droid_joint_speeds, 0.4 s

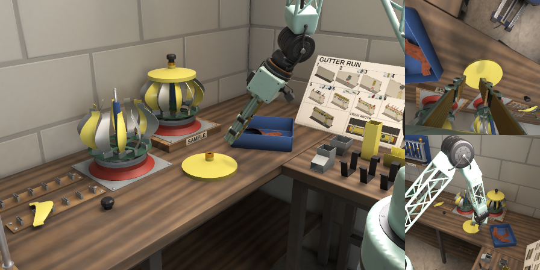R joints 36 42 123 90 27 -140, 691 -298 891, 45 23 -86, -32 94 9, 44. Torso joints 149. Base. Camera -42 624 1371, 64 -67 -38, -73 -69 -1

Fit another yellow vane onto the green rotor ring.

[-0.46, -0.07, 0.09, 0.08, -0.32, 0.56, 0.74, 0.000, 0.000, 0.000, 0.000]
